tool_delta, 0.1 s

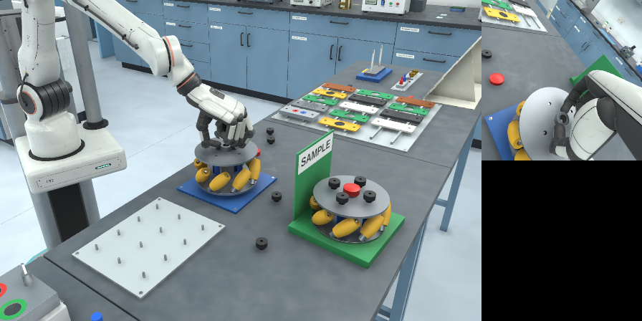R -46 512 981, 1 100 -1, 100 -1 -10, 12, tips 24 42 155, 25 87 157, 9 64 89, -15 61 79, -31 60 72. Camera 616, -1 48 87, 100 2 0

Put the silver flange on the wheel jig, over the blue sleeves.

R500500505500500500488t501510497i501490496m500500500r500501500l501500500
